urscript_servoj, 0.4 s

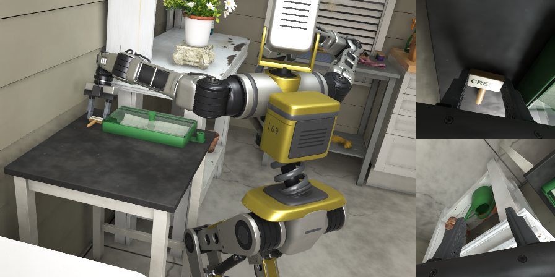R joints 112 53 -75 131 106 -97 64, 333 -157 223, 29 8 -95, -29 96 0, 60. L joints 93 30 -115 39 -81 93 -34, 549 388 17, -24 21 -95, -66 -75 0, 49. Torso joints 228. Base. Camera -826 746 609, 78 -47 -41, -47 -87 12
servoj([1.9592, 0.9239, -1.3140, 2.2889, 1.8541, -1.6968, 1.1215]) # right
rq_move(116) # right
servoj([1.6262, 0.5283, -1.9990, 0.6887, -1.4131, 1.6310, -0.5930]) # left
rq_move(142) # left
set_torso([0.228])
set_base([0.000, 0.000, 0.0000])

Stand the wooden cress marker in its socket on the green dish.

servoj([1.7230, 0.5754, -1.9827, 0.7777, -1.4096, 1.7032, -0.5851]) # left
rq_move(165) # left
set_base([0.000, 0.000, 0.0002])
